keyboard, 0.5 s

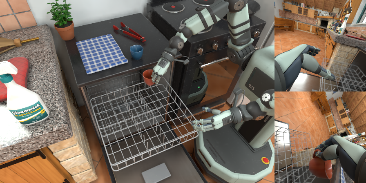R 76 654 665, -29 96 -2, -52 -18 -83, 0, tips 10 35 104, 18 46 106, 3 41 104, -9 36 47. L 232 632 442, -73 43 52, 62 10 78, 81, tips 13 10 103, 18 -89 104, 3 -89 105, -11 -90 102. Camera 1500, -2 74 68, 100 3 0

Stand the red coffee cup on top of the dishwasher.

R> d16 r92 w62 e1 j2 thumb 1 0 0
